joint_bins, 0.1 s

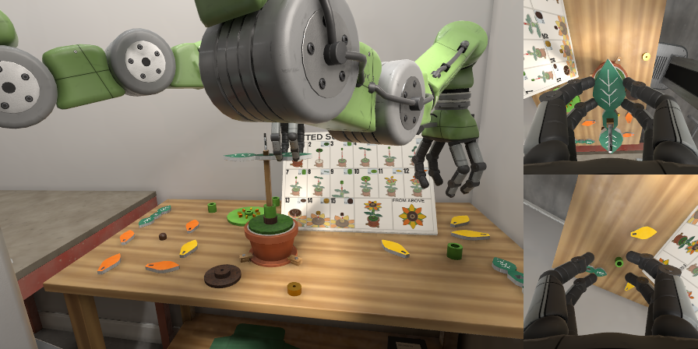R joints 23 11 51 48 124 142 60, 539 -395 196, 0 0 -100, 76 65 0, 45, tips 18 -31 147, 18 30 147, -18 30 147, -18 -30 146. L joints -33 15 73 20 53 -138 92, 515 -81 262, -1 0 -100, -99 -12 1, 38, tips 19 24 147, 18 -30 146, -18 -28 146, -18 24 146. Torso joints 743. Base. Camera -149 -307 402, 88 40 -26, 39 -92 -7

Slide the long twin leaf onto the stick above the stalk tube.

128 128 128 128 128 128 128 91 128 128 128 128 128 128 128 128 128 128 128 128 128 125 122 132 123 136 123 47 128 128 128 128 128 128 128 128 128 128 128 128 128 128 128 128
